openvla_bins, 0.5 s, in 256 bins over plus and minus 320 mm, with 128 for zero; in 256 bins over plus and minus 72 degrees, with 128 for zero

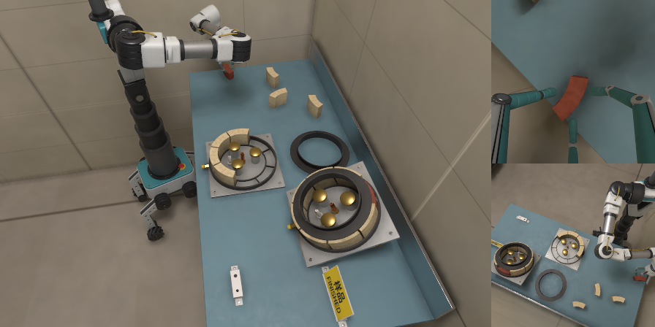R -106 -522 1733, 20 56 81, -89 44 -9, 63, tips 0 -38 199, 33 19 199, -33 18 199. Base. Camera 1086, -4 -62 -78

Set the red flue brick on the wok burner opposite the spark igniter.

128 132 134 129 127 128 79 128 130 128 126 127 128 130 127 128 128 128 128
